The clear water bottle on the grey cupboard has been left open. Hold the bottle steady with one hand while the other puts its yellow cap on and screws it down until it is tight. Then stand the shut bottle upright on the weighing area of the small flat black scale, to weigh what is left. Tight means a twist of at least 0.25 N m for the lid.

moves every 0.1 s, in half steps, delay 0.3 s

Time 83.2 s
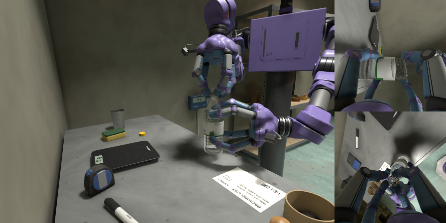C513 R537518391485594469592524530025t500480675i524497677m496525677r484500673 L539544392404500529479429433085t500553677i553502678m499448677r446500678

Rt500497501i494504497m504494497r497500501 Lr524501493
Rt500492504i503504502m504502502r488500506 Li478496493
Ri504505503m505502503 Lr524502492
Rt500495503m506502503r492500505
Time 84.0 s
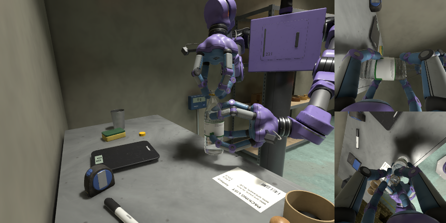C513 R537518391485594469592524530037t500473679i529500680m500529681r473500679 L539545392404500529479429433080t500549677i551502677m499450677r449497677

Ri497502498m503497498 Li477494493r523507493
Ri497502498m503497498
Ri497502498m503497498
Rm504496498
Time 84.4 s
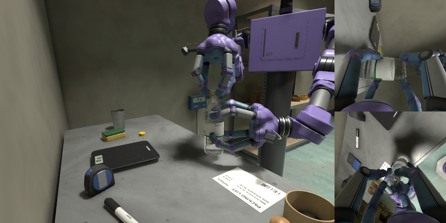C513 R537518391485594469592524530036t500473679i529500680m500528680r473500679 L539544392404500529479429433079t500549677i551502677m499450677r449497677

Ri497502499
Rt500488500i510502499m504510499r488500500 Li477493493m503522493r523508493
Rt500487500i513503499m504513498r487500500
Ri515502499m503514498
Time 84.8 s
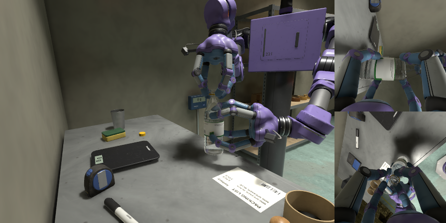C513 R537518391485594469592524530036t500473679i528500679m499528679r473500679 L539544392404500529479429433079t500549677i551502677m499450677r449497677

Rt500496500i507499500m499508500
Ri502498501m497502501 Li478493493m505522493r523508492
Ri498498501m497499502
R502494501t500494500i504499501m498504501r494500500
